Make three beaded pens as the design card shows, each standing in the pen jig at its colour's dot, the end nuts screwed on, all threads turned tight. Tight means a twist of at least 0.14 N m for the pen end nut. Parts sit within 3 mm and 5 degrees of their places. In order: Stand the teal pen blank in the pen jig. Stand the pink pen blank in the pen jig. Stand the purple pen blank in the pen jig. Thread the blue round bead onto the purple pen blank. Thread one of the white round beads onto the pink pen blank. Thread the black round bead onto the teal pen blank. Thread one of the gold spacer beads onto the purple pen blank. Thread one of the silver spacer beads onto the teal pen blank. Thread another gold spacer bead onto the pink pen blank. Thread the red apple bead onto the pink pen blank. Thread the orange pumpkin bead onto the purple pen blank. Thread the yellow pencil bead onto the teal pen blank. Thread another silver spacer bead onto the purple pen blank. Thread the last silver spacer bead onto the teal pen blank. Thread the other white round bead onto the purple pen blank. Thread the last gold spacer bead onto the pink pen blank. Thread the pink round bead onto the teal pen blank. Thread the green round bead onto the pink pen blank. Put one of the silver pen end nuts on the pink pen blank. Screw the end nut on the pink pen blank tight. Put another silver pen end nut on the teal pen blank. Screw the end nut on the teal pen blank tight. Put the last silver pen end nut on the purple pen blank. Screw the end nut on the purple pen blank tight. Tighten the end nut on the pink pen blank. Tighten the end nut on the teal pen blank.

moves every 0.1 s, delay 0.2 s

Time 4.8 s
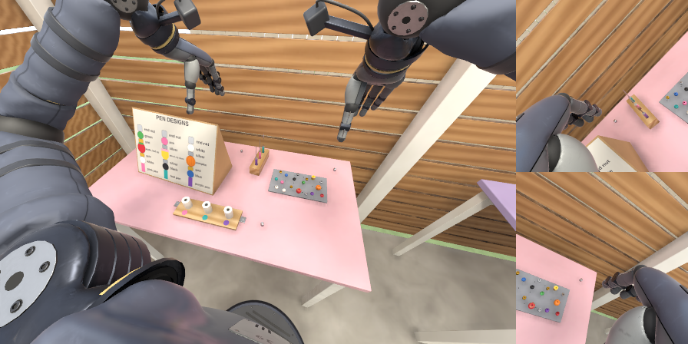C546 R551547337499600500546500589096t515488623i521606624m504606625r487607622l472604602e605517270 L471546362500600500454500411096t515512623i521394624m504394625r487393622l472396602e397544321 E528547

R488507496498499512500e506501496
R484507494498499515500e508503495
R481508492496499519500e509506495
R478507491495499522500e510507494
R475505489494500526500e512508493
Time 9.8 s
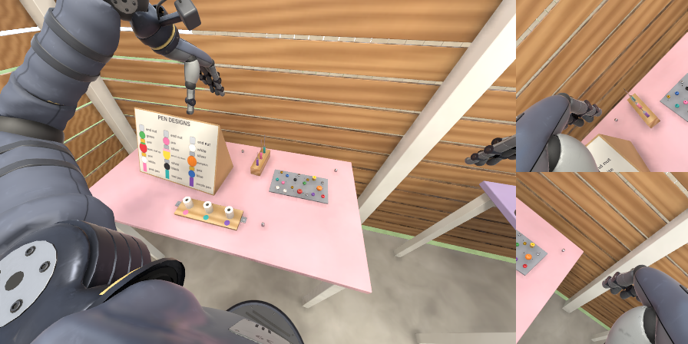C546 R607555302500600500522500598096t515488623i521606624m504606625r487607622l472604602e638547218 L471546362500600500454500411096t515512623i521394624m504394625r487393622l472396602e397544322 E528547

R498500502 B509500548
B510500556
R499500501 B511501563
B512501569
B513501573
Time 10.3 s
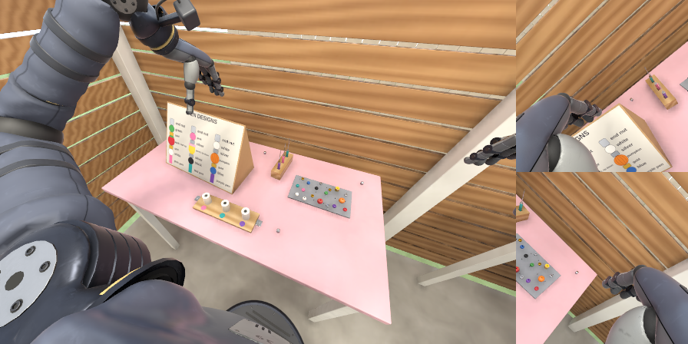C546 R606555302500600500522500598096t515488623i521606624m504606625r487607622l472604602e638547215 L471546362500600500454500411096t515512623i521394624m504394625r487393622l472396602e398544323 E528547

L499500500 B514501577
B515501580
B515501582
R499499500 L499500500 B515501582
R499499500 B514501581
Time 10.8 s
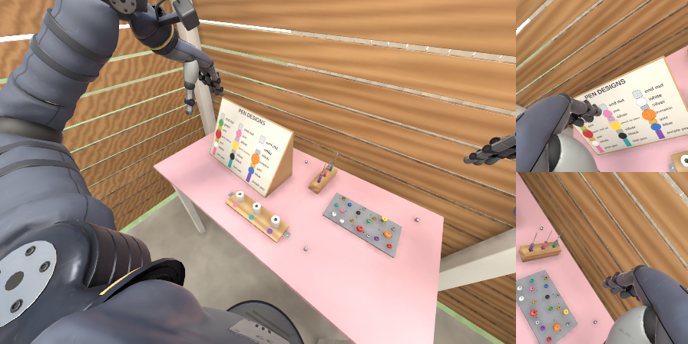C546 R606555302500600500522500598096t515488623i521606624m504606625r487607622l472604602e638547219 L471546362500600500454500411096t515512623i521394624m504394625r487393622l472396602e396544321 E528547

B514501578
B513501574
B513501569
B511501563
B510501555
